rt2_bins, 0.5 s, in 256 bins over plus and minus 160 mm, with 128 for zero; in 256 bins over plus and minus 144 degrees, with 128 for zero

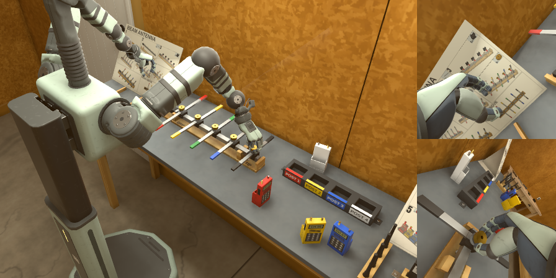R 492 -358 92, 1 1 -100, -16 -99 -1, 19, tips 12 23 104, 20 55 105, 5 53 105, -8 36 47. L 515 280 166, -1 0 -100, -100 -1 1, 37, tips 13 -14 104, 20 -64 106, 5 -64 105, -9 -34 56. Base. Camera -380 -960 1031, 55 53 -65, 68 -73 -2

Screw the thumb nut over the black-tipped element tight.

0 129 130 128 128 128 83 241 127 122 129 129 132 128 128 131 128 128 128 128 128 128 128 128 128 128 140 128 128 128 128 128 128 128 128 128 128 128 128 128 128 128
